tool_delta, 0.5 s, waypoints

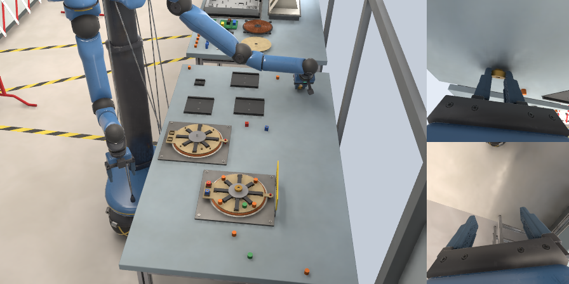R -381 1353 1374, 0 100 0, 91 0 42, 86. L 435 1293 1950, -2 83 56, -100 0 -4, 27. Base. Camera 2174, 0 65 76, 100 0 0

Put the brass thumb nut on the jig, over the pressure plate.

R500501500 L501500502500500500515 B500500500
